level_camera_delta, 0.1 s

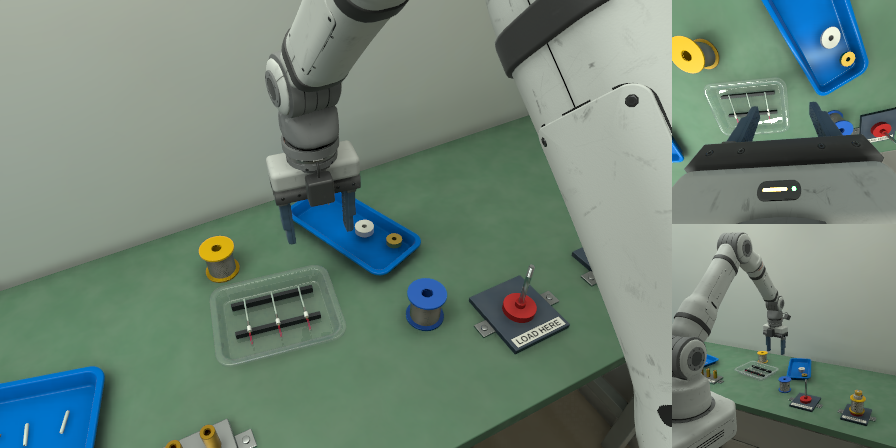R -47 482 518, 1 100 0, 97 -1 26, 72. Base. Camera 608, -3 68 74, 100 5 0

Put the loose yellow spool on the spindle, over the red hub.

R443504514500500501500 B500500500
